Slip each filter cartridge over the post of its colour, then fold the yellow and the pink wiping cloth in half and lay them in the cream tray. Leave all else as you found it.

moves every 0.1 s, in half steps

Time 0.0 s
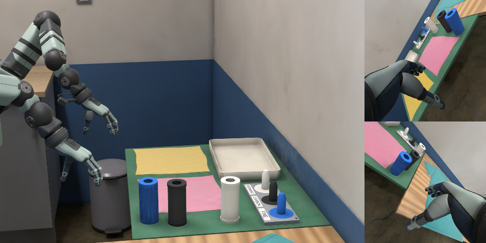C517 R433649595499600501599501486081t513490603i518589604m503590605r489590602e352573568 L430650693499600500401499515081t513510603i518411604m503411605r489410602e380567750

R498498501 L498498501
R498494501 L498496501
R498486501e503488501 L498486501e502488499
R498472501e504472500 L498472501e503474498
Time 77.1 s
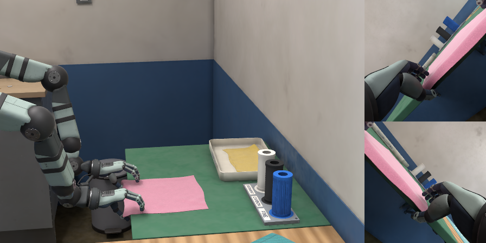C517 R461695639563577509577437511045t513510605i518568605m503567606r490567602e405610598 L454695690563577509423563489039t512487604i518437605m503434605r489435602e392606707

R493494499t500504500i500495500m500494500r500495500 L495494498t500496500i500504500m500505500r500505500
R493494499t500504500i500495500m500494500r500495500 L493494499t500496500i500504500m500505500r500505500
Rt500504500i500495500m500494500r500495500 L493494499t500496500i500504500m500505500r500504500
R493496499t500504500i500495500m500494500r500495500 L495496498t500496500i500504500m500505500r500504500
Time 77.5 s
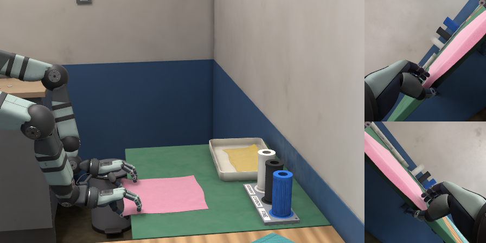C517 R460694639563577509576437511034t513514605i518562605m503559606r490560602e405609598 L453694690563577509423563489029t512482604i518442605m503440605r489441602e393605707

R493496499t500505500i500494500m500494500r500495500 L495496498t500496500i500504500m500505500r500504500
R493496499t500505500i500494500m500494500r500495500 L493496499t500496500i500504500m500505500r500504500
R493494499t500505500i500494500m500494500r500495500 L493494499t500496500i500504500m500505500r500504500
Rt500505500i500494500m500494500r500495500 L493494499t500496500i500504500m500505500r500504500
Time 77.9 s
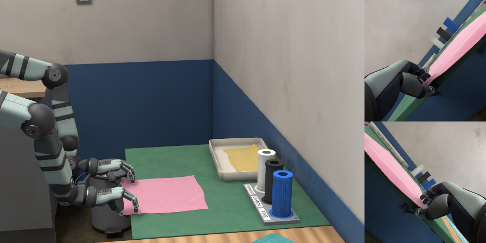C517 R459693639563577509577437511022t513520605i518555606m503552606r490554602e406608598 L452693690563577509423563489019t513478604i518446605m503446605r489446602e393605707

R495496498t500506500i500494500m500493500r500495500 L493496499t500496500i500504500m500505500r500504500
R495494498t500506500i500494500m500493499r500495500 L493496499t500496500i500504500m500506500r500504500
R493494499t500506500i500494500m500493499r500495500 L495496498t500496500i500504500m500506500r500504500
R493496499t500506500i500494500m500493499r500495500 L495496498t500496500i500505500m500506500r500504500
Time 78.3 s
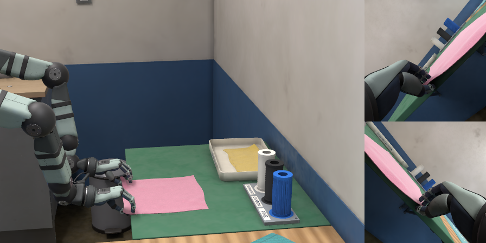C517 R458693638563577509576437511008t513526605i518548606m503545606r490548602e406608598 L451693689563577509423563489009t513474604i518451605m503453606r489451602e393604708

R493496499t500506500i500493500m500494500r500495500 L493494499t500496500i500505500m500506500r500504500
R493496499t500506499i500493499m500493499r500495500 L493494499t500495500i500505500m500506499r500504500
R493496499t500506500i500493499r500495500 L495496498t500495500i500505500m500506499r500505500
R493498499t500506499i500495498r500495500 L495496498t500495500i500505499m500505499r500505500
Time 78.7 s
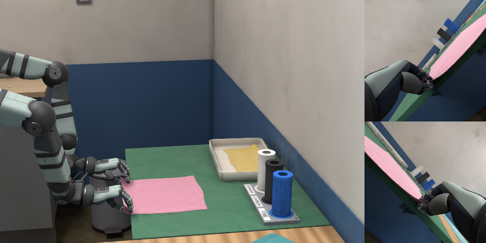C517 R457692638563577509576437511000t513531605i518542605m503541607r490542602e406607598 L450692689563577509424564489000t513469605i518456606m503459606r489456602e393603708

R495498498r500495500 Lt500495500i500506499m500504500r500505500
Ri499496499m501496498 Lt500494499r500505500
Rt501513496i499493498m501494497 Lt500492499
Rt502520493i498490496m501492496 Lt500491497i499504498m500504498
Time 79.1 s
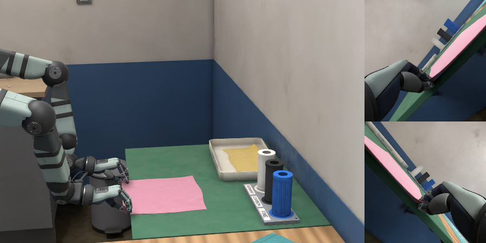C517 R457692638563577509576437511000t512531605i518541605m503541607r490538602e406607598 L450692689563577509424564489000t512469606i518458605m503460607r489461602e393603708

R500492500t502521492i498488495 L498494501t501484495i498508497m501506497
R502484499500502504500 L501486502499500503500t502478491i498512495m501507496
R504472500499502507500 L505474502498500508500t502478491
R507464501499500510500 L505462502499500510500
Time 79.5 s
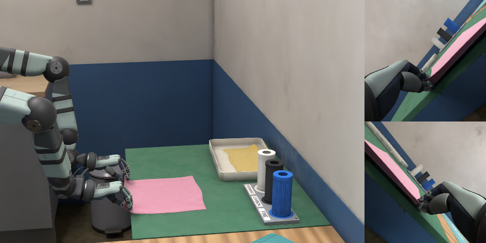C517 R458688638560580508579440511000t512532605i521538604m503540606r490538602e407604595 L451688689560580508421560489000t512467605i517458605m503461606r489462602e394599710

R509454500498500513500i496491496 L508452502498500513500
R509446500497500515500 L511446503497500515500
R507458501498500513500 L508458502500500512500
L500482500500500504500
